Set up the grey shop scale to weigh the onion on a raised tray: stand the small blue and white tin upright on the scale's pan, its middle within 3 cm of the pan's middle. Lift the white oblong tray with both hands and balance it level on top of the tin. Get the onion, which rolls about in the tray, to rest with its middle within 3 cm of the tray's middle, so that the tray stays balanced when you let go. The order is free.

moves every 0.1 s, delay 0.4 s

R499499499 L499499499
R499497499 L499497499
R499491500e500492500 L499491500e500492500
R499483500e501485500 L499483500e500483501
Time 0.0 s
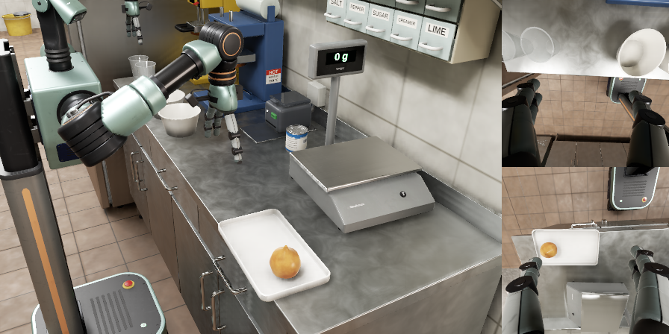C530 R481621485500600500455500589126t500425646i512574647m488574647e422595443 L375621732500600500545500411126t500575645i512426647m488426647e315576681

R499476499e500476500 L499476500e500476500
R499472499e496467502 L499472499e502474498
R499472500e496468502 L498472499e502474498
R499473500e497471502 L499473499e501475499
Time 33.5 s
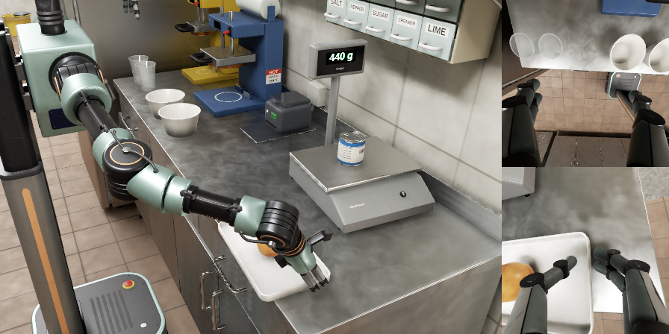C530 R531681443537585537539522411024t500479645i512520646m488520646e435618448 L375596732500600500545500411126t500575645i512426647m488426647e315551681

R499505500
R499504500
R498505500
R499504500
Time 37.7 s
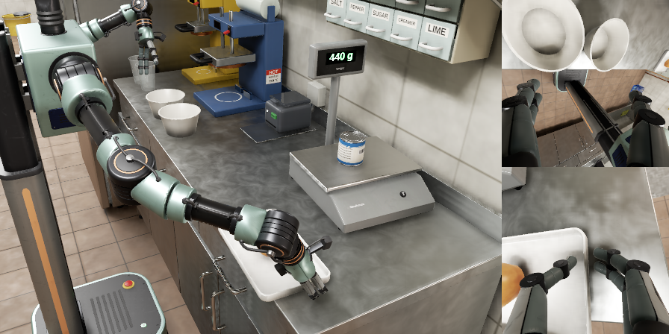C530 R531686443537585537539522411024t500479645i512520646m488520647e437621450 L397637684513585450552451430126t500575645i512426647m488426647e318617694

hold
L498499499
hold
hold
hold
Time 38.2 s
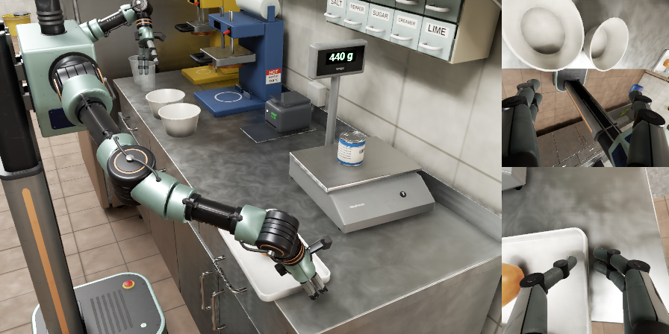C530 R531686443537585537539522411024t500479645i512520646m488520646e437621450 L397637684513585450552451430126t500575645i512426647m488426647e318616694

Rt500505500i500496500m500496500 Lt500492500i500509500m500509500
Lt500488500i500512500m500512500
Rt500505500i500496500m500495500 Lt500489500i500511500m500511500
Rt500505500i500496500m500496500 Lt500491499i500511499m500511499
Rt500505500i500496500m500496500 Lt500493500i500511500m500511500
Rt500505500i500496500m500496500 Lt500494500i500511500m500511500
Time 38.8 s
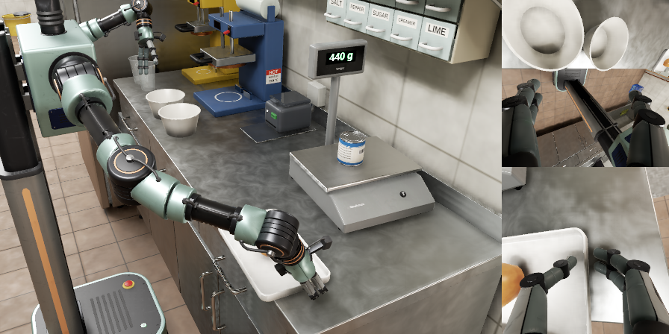C530 R531686443537585537539522411021t500481646i512518646m488519646e437622450 L397637684513585449552451430123t500571646i512431647m488431647e318616694

Rt500505500i500496500m500496500 Lt500494500i500512500m500512500
Rt500505500i500496500m500496500 Lt500493500i500512500m500512500
Rt500505500i500496500m500496500 Lt500493500i500512500m500512500
Rt500500499i500496500m500496500 Lt500492500i500512500m500512500
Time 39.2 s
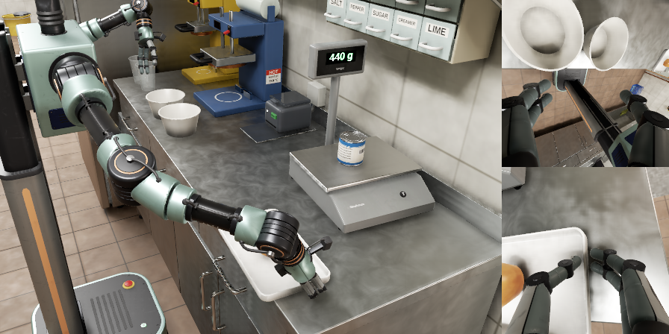C530 R531687443537585537539522411010t500487646i512514646m488514646e437622450 L397637683513585450552451430096t500559646i512445647m488445647e318616694

Rt500499499i500496500m500501500 Lt500491500i500505500m500505500
Ri500495500m500501500 Lt500491500i500505500m500505500
Rt500507498i500497499m500496499 Lt500491500i500504500m500504500
Rt500517492i500491495m500487495 Lt500490500
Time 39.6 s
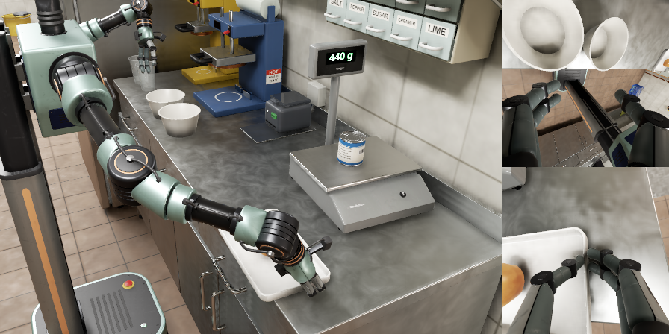C530 R531686443537585537539522411002t500491646i512509646m488511647e437622450 L397637684513585450552451430075t500551646i512459647m488459647e318616694

Rt500526486i500484491m500480491 Lt500497500i500504500m500504500
Rt500527484i500481489m500480489 Lt500489498i500511498m500511498
Ri500482490 Lt500498500i500502500m500502500
Rt500525485m500480490 Lt500490498i500505499m500505499
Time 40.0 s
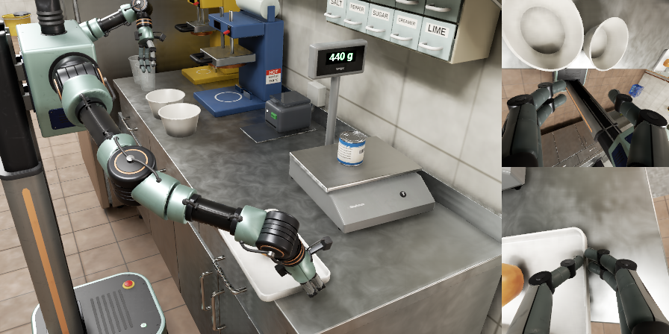C530 R531686443537585537539522411001t500490646i512507647m488510647e437622450 L397637683513585450552451430058t500541646i512465647m488465647e318616694

R499498504 L499500497499501499500t500501501i500495501m500495501
R499498511500499500500 L501501490498502497500
R498499519500498500500 L502502485497503496500t500504501
R498498526500497500500 L503502484496503497500
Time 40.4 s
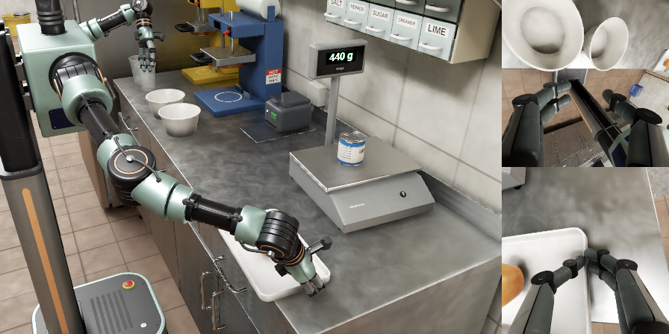C530 R531687443537585537539522411000t500492645i512506645m488509646e436622450 L397637683513585450552451430044t500533645i512472646m488472646e318616694

R498498533500496500500 L503502484496503496500
R498499541501495500500 L504502482495503496500
R496499546501495500500 L503502479494503496500
R494499547501495500500 L504503477494503495500
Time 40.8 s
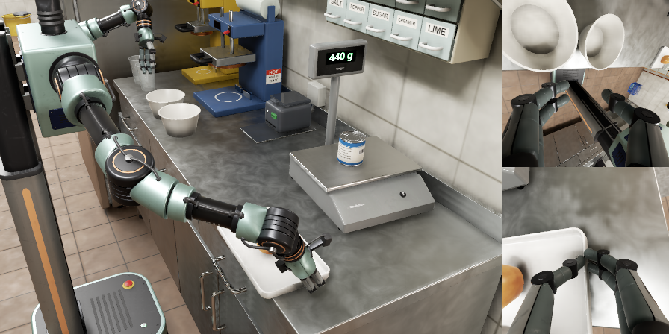C530 R531687448537585537541521411000t500492645i512506645m488509646e434620448 L398637679515583446548447430048t500534646i512468647m488468647e317616693

R493499547501495500500 L504503475494503494500
R492499547501495500500 L504503473493503494500
R490499546500495500500 L503502474492503495500
R488499546500495500500 L503502473492503494500
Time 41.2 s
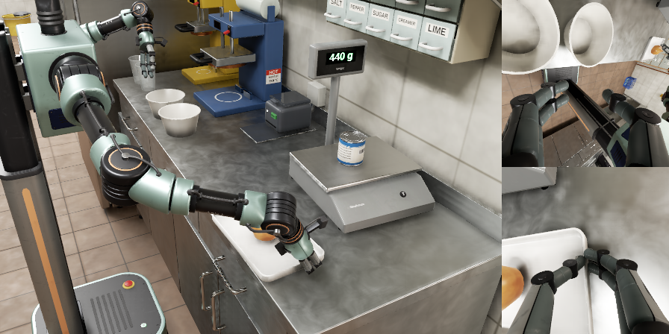C530 R531687466534585539547521414000t500492645i512506645m488509646e433619447 L400638671517578440541439433049t500534646i512467647m488467647e315616693

R486499545501495501500 L504503473492502494500
R484499545501495501500 L503503472491501494500
R482499544501495500500 L503503473491501494500
R480499543501496500500 L503504474492500494500
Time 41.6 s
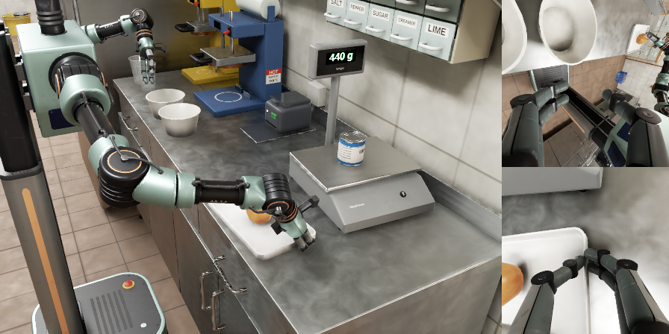C530 R527687485531585542553521418000t500492645i512506645m488509646e432622447 L402639659520570431533429437049t500534646i512467647m488467647e314617692

R477499543501496500500 L503504472491499494500
R475499542500496500500 L502505472491498494500
R473499540500496500500 L503506474491497493500
R471499539501497500500 L503508474491496493500
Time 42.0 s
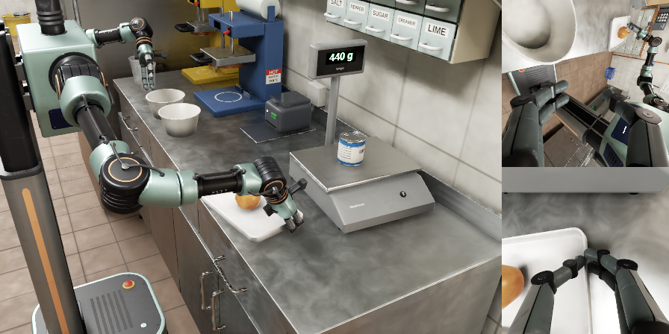C530 R521686504528585544559521422000t500492645i512506645m488509646e431628449 L405641648524559423525420446049t500534646i512467647m488467647e312620691

R472499538501496500500 L504510475491494493500
R472499538501495501500 L504512477492493493500
R474499540501494501500 L504514479493491492500
R476499541500493500500i500483491m500479489 L503517482494489492500
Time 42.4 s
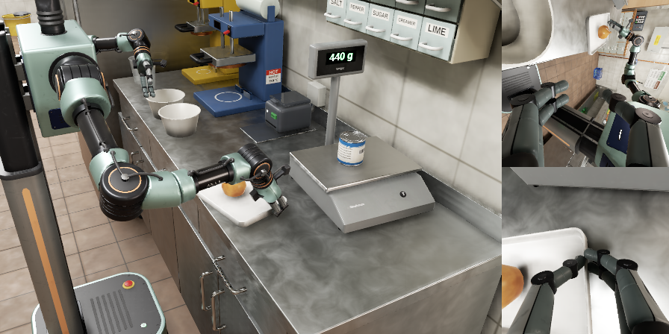C530 R510686522526585545563521425000t500492645i512506645m488509646e428635452 L406643636531546417519411458049t500534646i512467647m488467647e308621689

R480499542500490500500 L502521486495488493500
R482499545500487501500 L501525488496486493500
R487499545500486501500 L499526492498486494500
R490499545501485500500 L496527494500486495500
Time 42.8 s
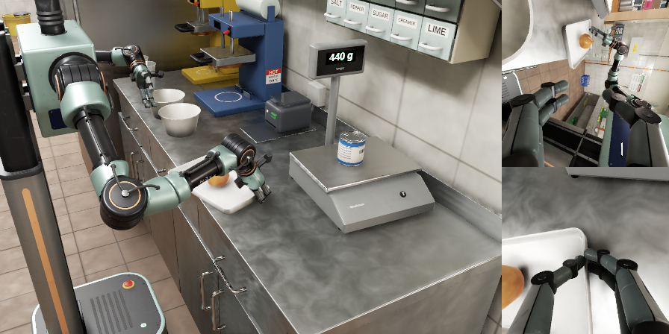C530 R499686538522585548568521430000t500492645i512506645m488509646e425650462 L409648626545533417513406470049t500534646i512467647m488467647e303625685

R492499543501484500500 L494527496501486496500
R493499541500484500500 L492527496501486498500
R494499539500484501500 L490527496502487499500
R495499538500484501500 L489527496502488500500
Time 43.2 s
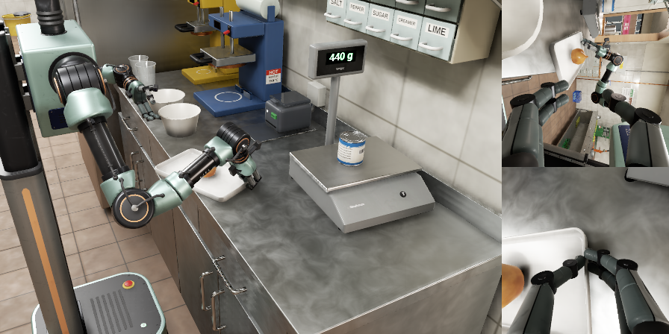C530 R493686557513585551580521444000t500492645i512506645m488509646e425666487 L410659622563524426509403477049t500534646i512467647m488467647e294633674

R495499537500484500500 L489525495501489500500
R495499536500484500500 L488524493500489501500
R494499535501484500500 L488522490499490502500
R493499534501484500500 L489519489498491502500
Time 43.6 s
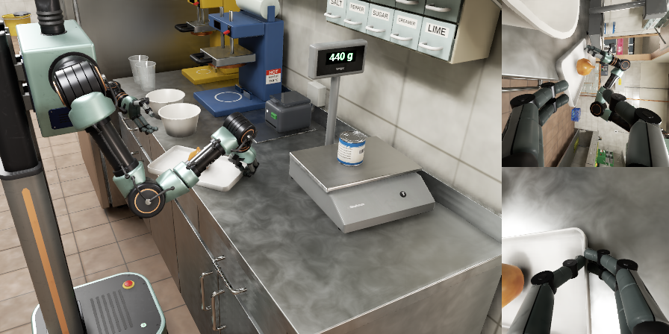C530 R490686575500585552591522464000t500492645i512506645m488509646e427669511 L407671621577522440511403477049t500534646i512467647m488467647e284639658

R493499533500484500500 L491517488497492502500
R493499532500484501500 L493515488497493503500
R493499527500487501500 L495511489497495502500
R493499522500489500500 L496508490497496502500
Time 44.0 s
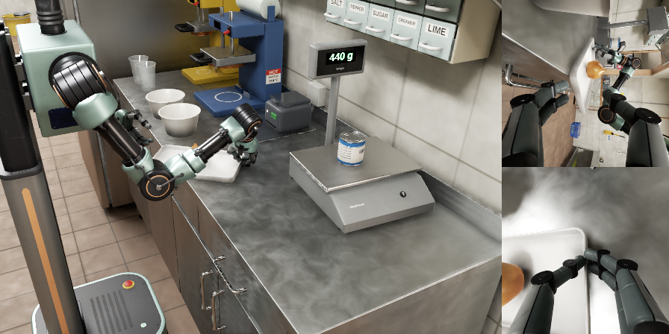C530 R487686590488585551597521486000t500492645i512506645m488508646e429667528 L402681618585523453515403480049t500534646i512467647m488467647e277644636

R494499516500491500500 L497505491497497501500
R495499514500492500500 L497504492497497501500
R496499511500495500500 L498503494
L499501497
